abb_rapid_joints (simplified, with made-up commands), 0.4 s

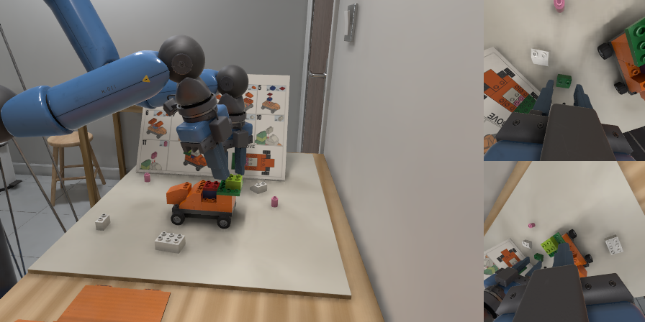R joints -18 21 91 7 -96 42, 582 -20 136, 23 20 -95, -34 -90 -27, 0. L joints -6 21 79 0 -101 -34, 561 162 60, 0 0 -100, -64 -76 0, 42. Torso joints 704. Base. Camera 743 -614 396, -18 92 -36, 98 20 1
T_ROB_R: MoveAbsJ [-18.4,21.3,90.8,7.1,-95.6,41.6], v10, fine, tool0;
T_ROB_R: g_MoveTo 0.0;
T_ROB_L: MoveAbsJ [-6.4,21.1,79.3,0.0,-100.6,-33.7], v10, fine, tool0;
T_ROB_L: g_MoveTo 41.8;
Set_torso [704.4];
Set_base [0.0,0.0,0.0];

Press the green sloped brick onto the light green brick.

T_ROB_R: MoveAbsJ [-18.1,13.7,98.0,2.2,-88.5,5.5], v100, fine, tool0;
T_ROB_L: MoveAbsJ [-6.4,21.2,78.6,0.0,-99.8,-33.9], v10, fine, tool0;
Set_base [-0.1,0.0,0.0];
